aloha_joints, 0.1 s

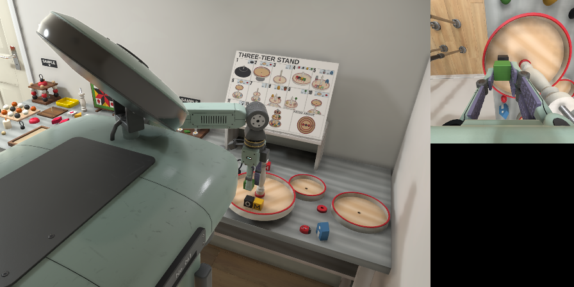R joints -52 111 80 114 68 90 -154, 647 -69 143, 2 1 -100, 100 -1 2, 29. Torso joints 618. Base. Camera -258 -346 816, 79 36 -49, 42 -91 1
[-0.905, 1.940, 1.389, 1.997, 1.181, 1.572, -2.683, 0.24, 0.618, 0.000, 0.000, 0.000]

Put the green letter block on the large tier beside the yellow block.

[-0.775, 1.905, 1.426, 1.971, 1.217, 1.562, -2.783, 0.21, 0.618, 0.000, 0.000, 0.000]
